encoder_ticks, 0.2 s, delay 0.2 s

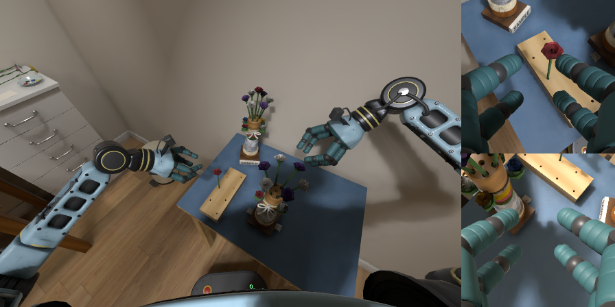R joints 33 73 -25 108 -63 87 -155, 412 -248 277, -6 65 -75, 100 8 -1, 31, tips 18 -23 131, 19 24 131, -19 23 131, -19 -24 131. L joints 15 45 -23 121 76 -65 60, 450 90 203, 28 -73 -62, -93 -36 1, 27, tips 19 22 132, 19 -22 131, -19 -22 131, -19 22 131. Torso joints 755. Base. Camera 129 -6 649, 63 -5 -78, -7 -100 0
2424,2876,1767,3281,1331,3039,282,31,18,-23,131,19,24,131,-19,23,131,-19,-24,131,2223,2558,1788,3430,2913,1313,2732,27,19,22,132,19,-22,131,-19,-22,131,-19,22,131,755,0,0,2048

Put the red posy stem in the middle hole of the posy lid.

2509,2834,1685,3326,1107,3071,485,31,18,-23,131,19,23,131,-19,23,131,-19,-23,131,2273,2452,1740,3288,3059,1291,2477,27,19,22,132,19,-21,132,-19,-22,131,-19,22,131,755,0,0,2048
